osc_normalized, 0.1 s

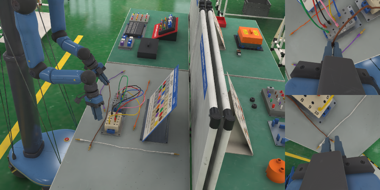R 461 -359 142, 24 -17 -96, 78 -56 29, 16. L 430 -8 136, 60 -1 -80, -57 -71 -42, 9. Base. Camera 776 -1648 1189, -6 83 -56, 99 11 6

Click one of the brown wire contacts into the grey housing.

[-0.014, -0.003, -0.024, -0.072, 0.059, 0.062, 0.67, -0.003, -0.022, 0.028, -0.084, -0.056, 0.056, 1.00, 0.000, 0.000, 0.000]
